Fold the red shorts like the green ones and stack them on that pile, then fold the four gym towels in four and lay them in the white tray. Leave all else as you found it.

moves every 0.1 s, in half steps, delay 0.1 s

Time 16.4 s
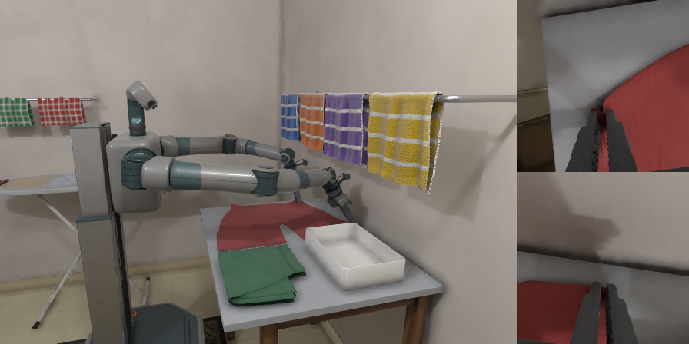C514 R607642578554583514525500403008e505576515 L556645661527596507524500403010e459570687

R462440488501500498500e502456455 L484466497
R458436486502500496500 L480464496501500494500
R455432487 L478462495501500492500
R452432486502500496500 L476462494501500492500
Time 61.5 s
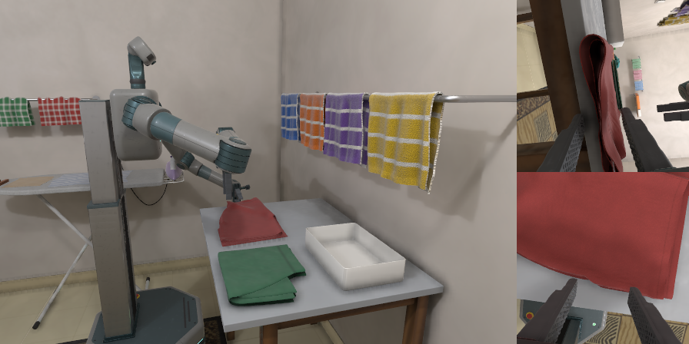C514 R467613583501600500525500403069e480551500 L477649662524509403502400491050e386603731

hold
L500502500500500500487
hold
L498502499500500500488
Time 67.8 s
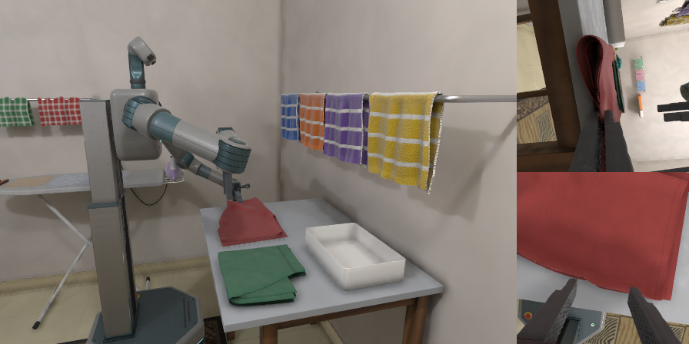C514 R468613582501600501527500404069e479551498 L478647661524512404503401489006e385602733

R518500464503486493500 L501456494525500507500
R519500465505484493500 L501452492525500507500e508436558
R521500461505482493500 L503448488525500507500
R522500459506482492500 L504446486525500507500
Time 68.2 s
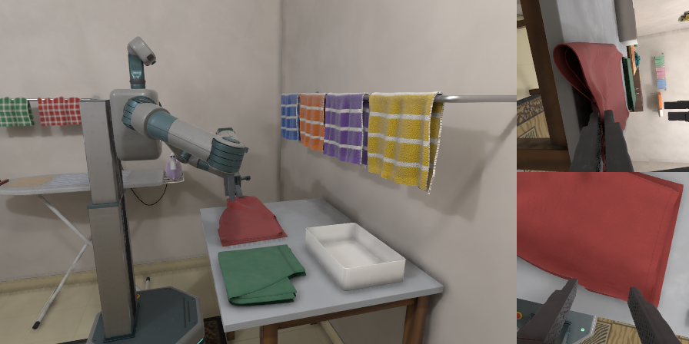C514 R471612577504600502533501406069e475549490 L478641660524524406506403477006e384593742

R523500457506482492500 L503442482525502507500
R523500457504480491500 L504438480525502507500
R523498457504480491500 L505434478525500507500
R523498457507480490500 L507430475527500507500
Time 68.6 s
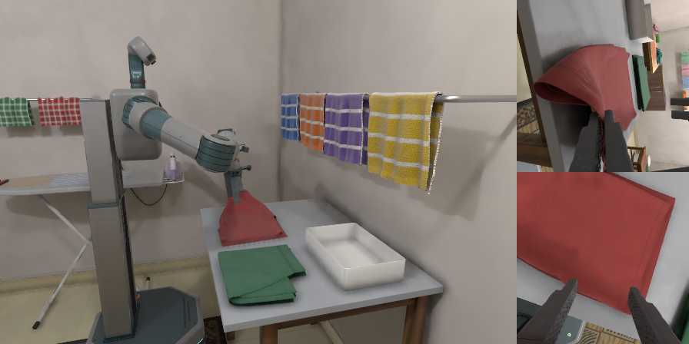C514 R475612569509599507545502411069e468546480 L479630657522541412510409460006e388582750

R523498457507478490500 L507426473527500507500
R523498457507478490500 L508424471529500508500
R522498459507476490500 L508422471529500508500
R523498462507476488500 L508420471531500509500e579418503
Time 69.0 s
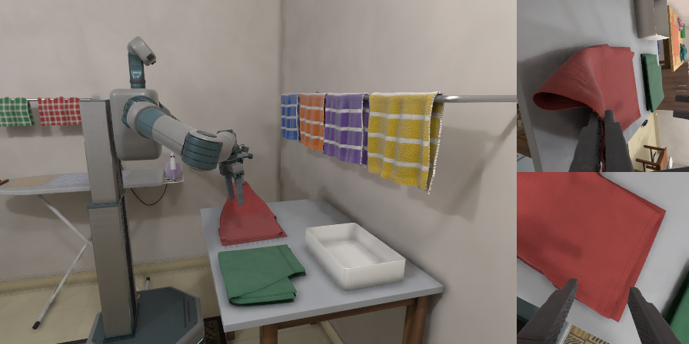C514 R479612563512599511554502416069e460542471 L480620653520554418513416448006e397570754

R520496463507476488500 L507418473531500509500
R519496465507476488500 L507416473531500509500
R516496468507476490500 L505416474527500507500
R514496471507476490500 L504414476525500507500
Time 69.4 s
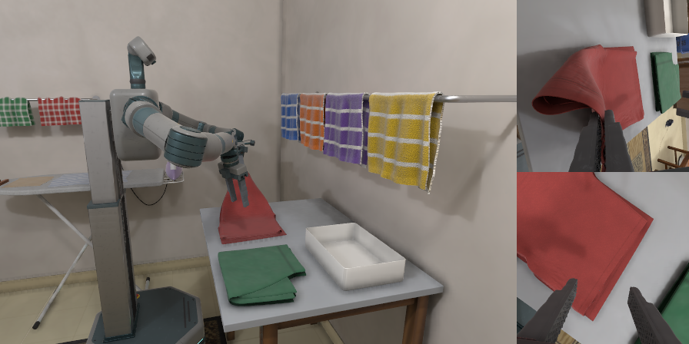C514 R483611556517597518567502426069e450537462 L482604648517570431517429432006e410557754

R512496477509476489500 L504412476522500505500
R513494480511476490500 L506410476522500505500
R511494481513478490500 L504408476519500506500e570418469
R511494481514478493500 L503408477521500507500
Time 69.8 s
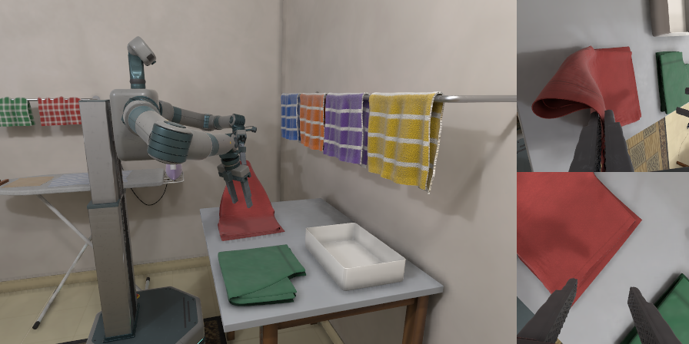C514 R485610552520595524576501435069e441534456 L483591644515579441519439423006e422545750

R508494482516478494500 L502408479521502507500
R507494483516478494500 L502410481521502507500
R509492484516478494500 L501410483520500504500
R506492485514478493500 L502410486520500504500
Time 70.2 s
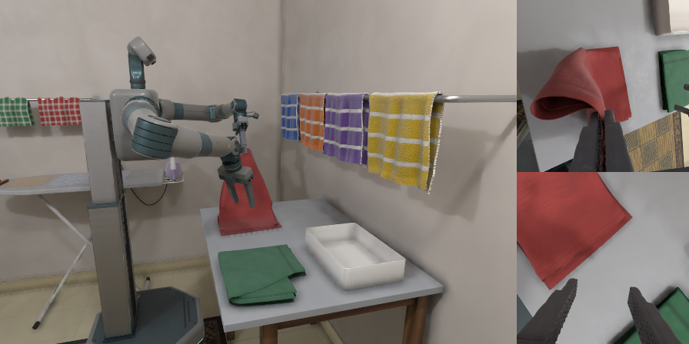C514 R488609548520591536585502448069e433529452 L484574639511587452521451415006e433531743

R507490488514478493500 L501412487518500503500
R506490487514478493500 L500412489517500505500
R505490489514480493500 L499416491517500505500
R504492491513480495500 L499416493517500505500
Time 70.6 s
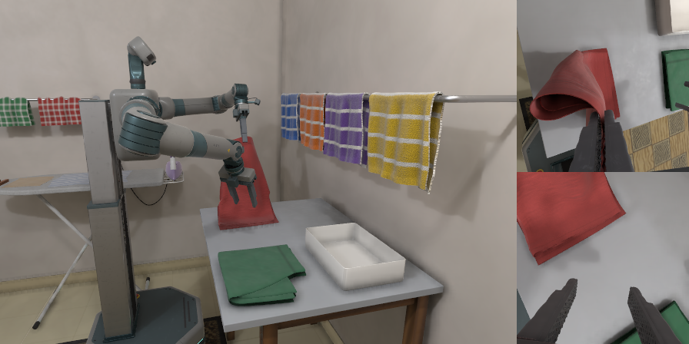C514 R489607545518587546591503459069e427527449 L485559637509592462522461411006e441517736

R501492492513480495500 L499420493515500504500e523420456
R501492492513480495500 L498420495514500504500e519422456
R500492496511482494500 L498424495514500504500e514424458
R499492497511482494500 L497428497514500504500
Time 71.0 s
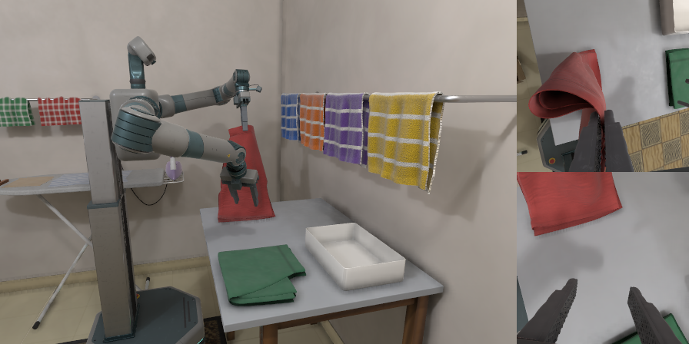C514 R490606543514583554596503471069e424525448 L485545635506596471523471407006e445504728

R501492498511484496500 L497432497514500504500
R501490498511484496500 L498434499512500503500
R500492500511486496500 L498438499512500503500
R497492501509488495500 L497442501510500502500
